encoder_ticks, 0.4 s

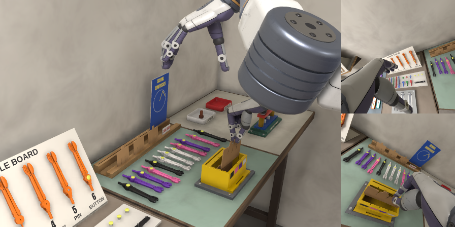R joints 25 62 -50 139 19 -91 92, 421 -257 140, 8 8 -99, 88 -47 3, 0, tips 16 39 125, 17 51 126, 6 45 64, -10 42 57, -22 41 52. L joints 102 23 -74 106 69 -101 78, 523 20 432, 0 0 -100, -100 0 0, 96, tips 15 12 123, 21 -106 124, 4 -106 125, -13 -107 122, -28 -104 102. Torso joints 760. Base. Camera 444 787 643, 15 -91 -39, -98 -18 4
2330,2752,1484,3625,2259,1011,3099,0,16,39,125,17,51,126,6,45,64,-10,42,57,-22,41,52,3210,2308,1202,3250,2836,899,2933,96,15,12,123,21,-106,124,4,-106,125,-13,-107,122,-28,-104,102,760,0,0,2048

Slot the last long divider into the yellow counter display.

2337,2767,1473,3626,2263,1022,3108,0,18,49,122,17,46,124,6,45,64,-10,43,57,-21,40,52,3210,2308,1202,3251,2836,900,2933,96,15,12,123,21,-106,124,4,-106,125,-13,-107,122,-28,-104,102,760,0,0,2048
